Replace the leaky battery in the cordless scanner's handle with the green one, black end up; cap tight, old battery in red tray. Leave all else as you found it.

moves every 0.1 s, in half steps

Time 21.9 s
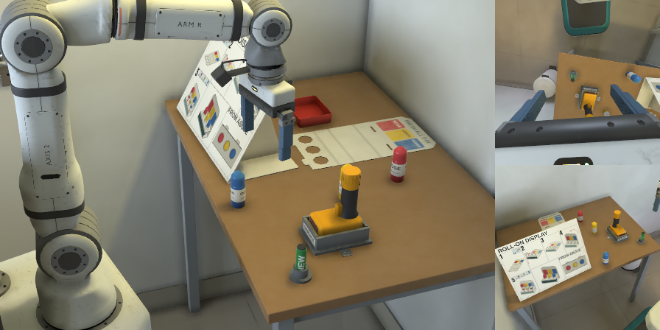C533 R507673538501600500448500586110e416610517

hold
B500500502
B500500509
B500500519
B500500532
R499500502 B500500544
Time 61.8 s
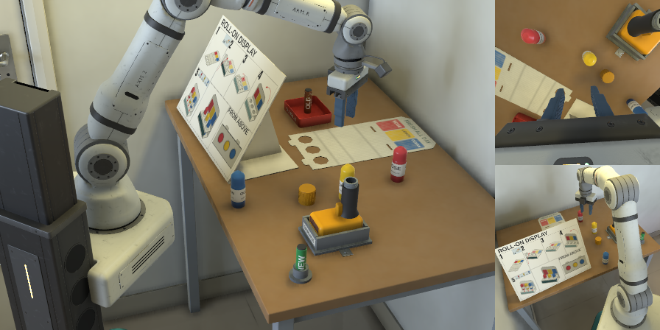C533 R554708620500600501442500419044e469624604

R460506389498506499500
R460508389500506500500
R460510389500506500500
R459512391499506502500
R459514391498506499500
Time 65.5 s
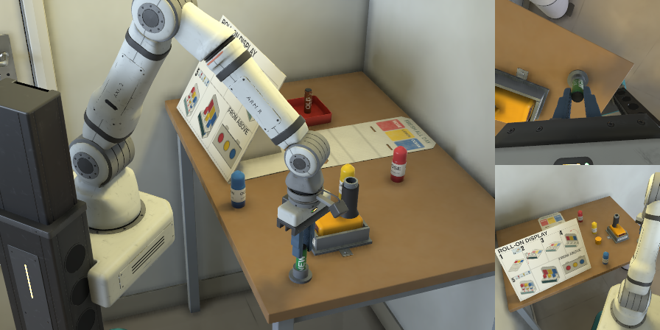C533 R526739541500600500431500428020e461622573

R500478500
R500456500
R501434502
R508414510
R517402521
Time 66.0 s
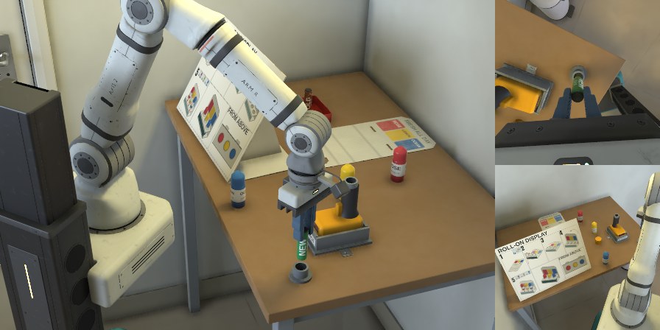C533 R526728542500600500431500428020e455618576

R531406539
R543416555
R554434569
R559448574
R563462580
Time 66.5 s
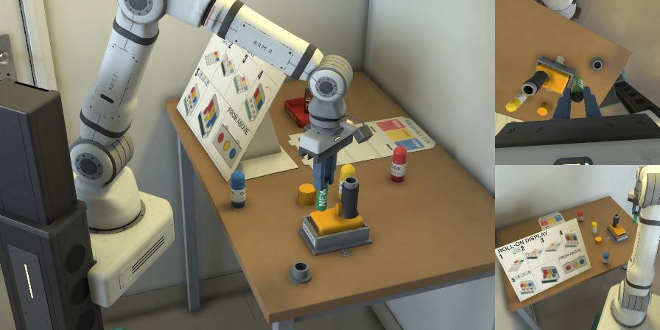C533 R538706556500600500431500428020e454617583

R563468581
R559476578
R554484569
R540494550
R525502530
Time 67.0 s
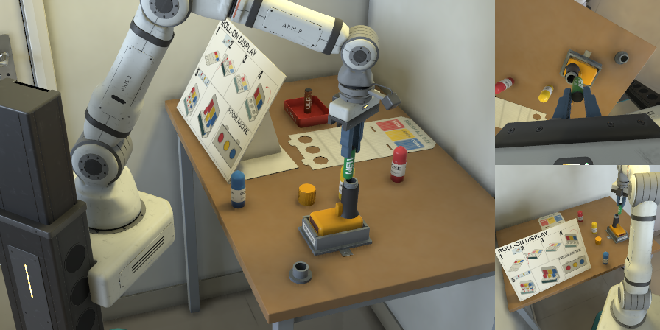C533 R553700575500600500431500428020e463620587

R509504513
hold
hold
hold
R502506501
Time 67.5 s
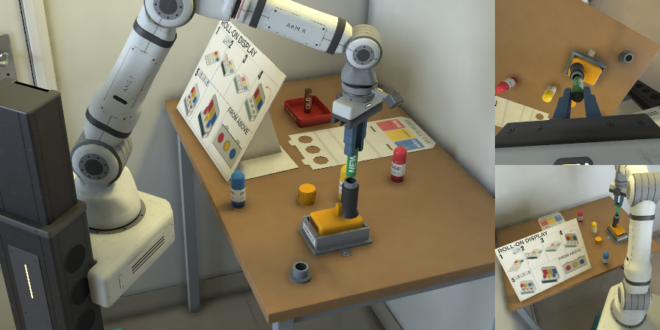C533 R554701576500600500431500428020e464621588

R501514502
R501520502
R499522502
R500530500
R500542500
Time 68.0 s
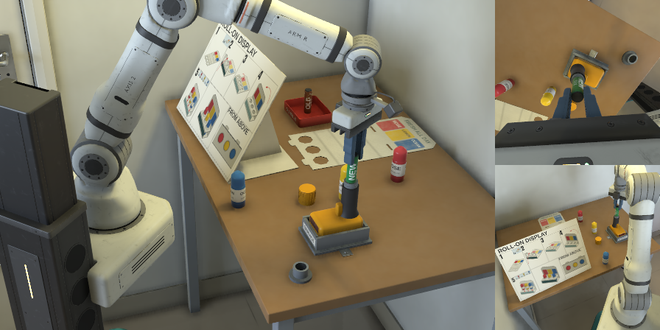C533 R554707577500600500431500428020e466622588

R500554500
R498558499
R498544499
R500526500
R500510500
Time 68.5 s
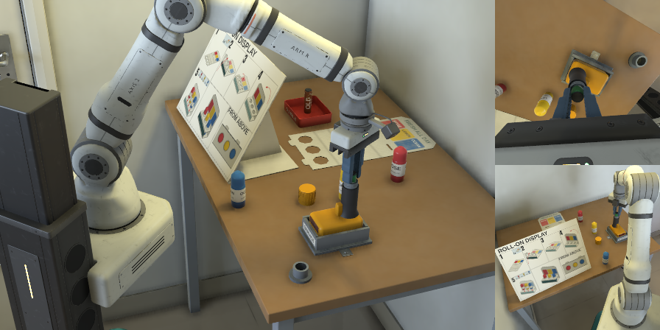C533 R554718577500600500431501428020e469623587

hold
hold
R500506500500500500520
hold
hold
hold
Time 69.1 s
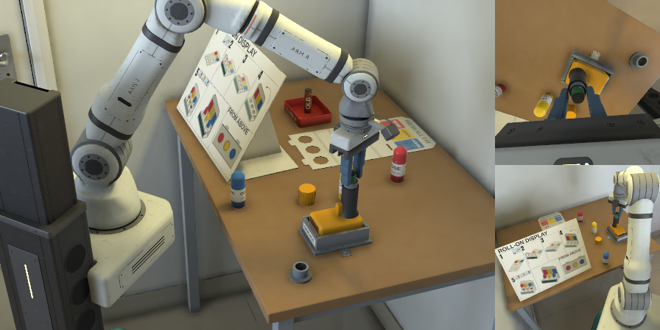C533 R554719577500600500431501428035e469624587

hold
hold
R500492500
R500480500
R493462511500496500503
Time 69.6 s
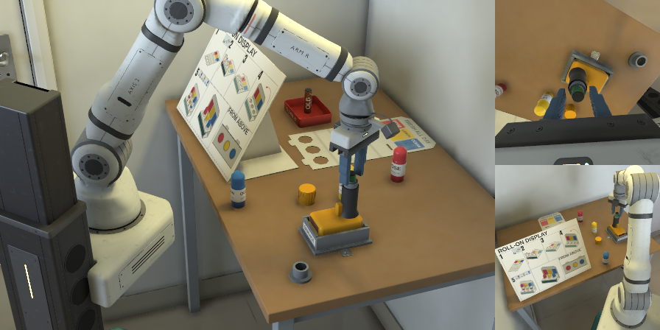C533 R554717577500600500431501428040e469623587

R482450528500490500500
R464460555500480500510
R450492577500470500500
R443526588499464502505
R443546588499466502500
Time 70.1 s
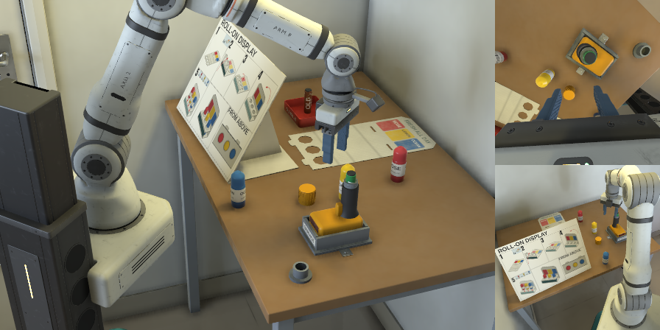C533 R546711589501600500444500417054e459618593

R450560577500470500504
R457574565500474500500
R468582549502480501500
R479588532502488501500
R489576518502494501500
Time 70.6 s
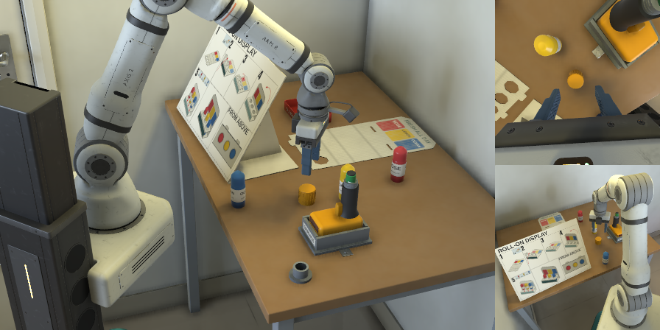C533 R535731607500600500465500406059e460619598

R495554509500496500500
R497530503
R500512500
R501502498
hold
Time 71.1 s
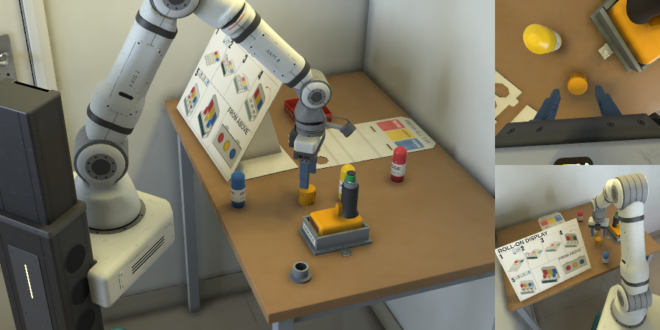C533 R534739608500600500467500406059e464621599

hold
hold
R500514500
R500532500500500500497
R500552500
R500562500
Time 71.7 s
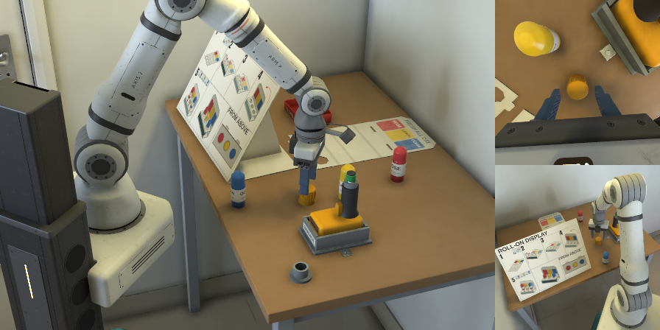C533 R534743608500600500467500406058e468623600

R500550500
R500528500
R500510500
hold
R500500500
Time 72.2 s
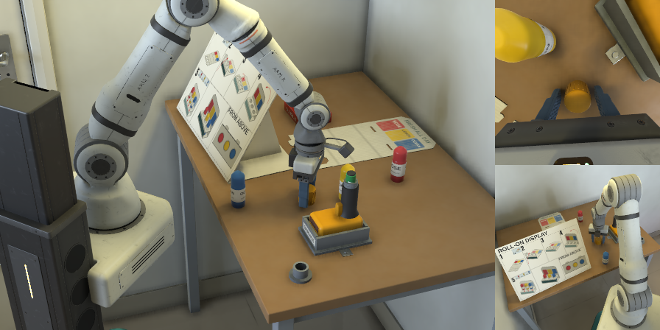C533 R534753608500600500467500406056e473626600

R498498499500500500460
R500498500500500500460
R500500500500500500460
R500500500500500500460
R500500500500500500461
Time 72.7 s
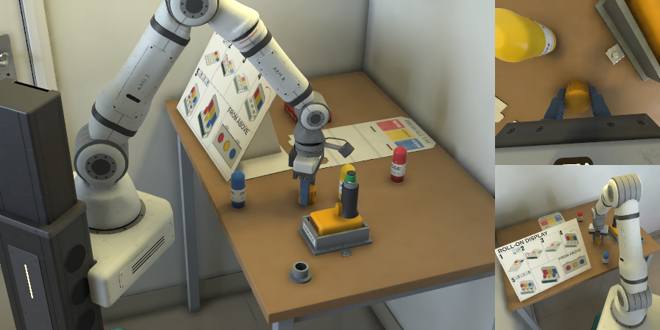C533 R534752608500600500467500406038e472626600

R500500500
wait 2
R500492500
R500478500
R500450500
R501424498
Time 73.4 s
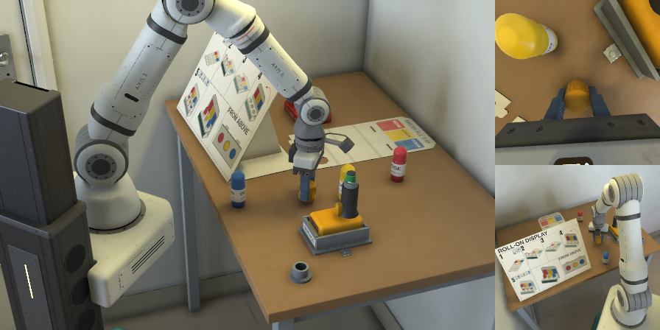C533 R534748608500600500467500406038e469624600

R506404493
R510398486
R518400474
R525406463
R533418447
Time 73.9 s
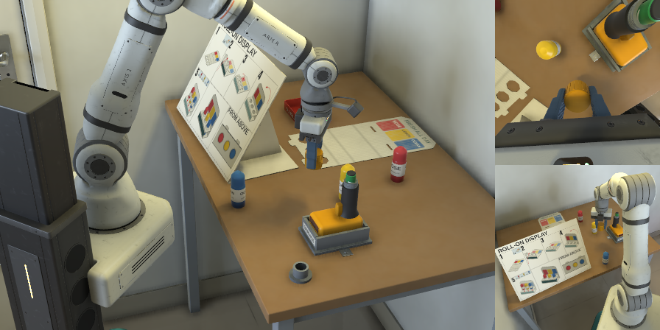C533 R537725604500600500467500406038e458618597

R543430435500498500500
R550446424
R551458421
R550470423
R544478429500498500500
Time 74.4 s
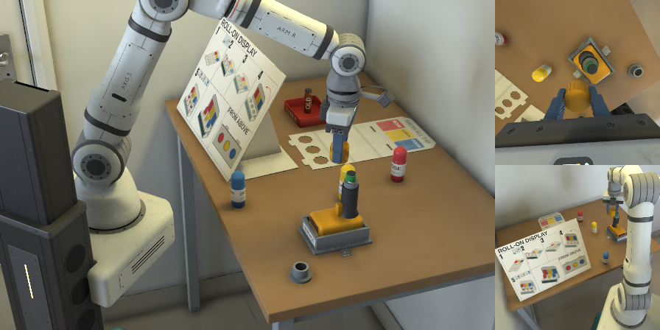C533 R549709584500600500468500405038e462620590

R532492451
R519502470
hold
hold
R500500500
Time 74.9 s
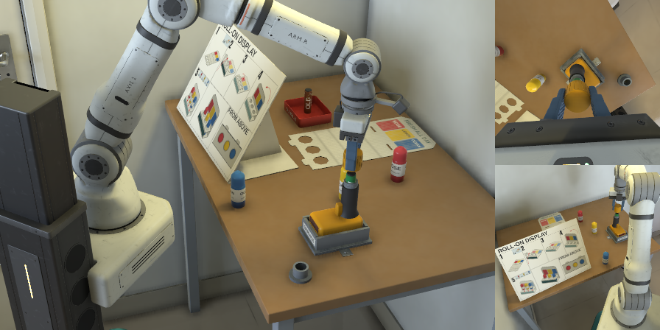C533 R554708577500600500469500405038e466622588

hold
R502502501
R502516501
R501530502
R500542500
R500542500
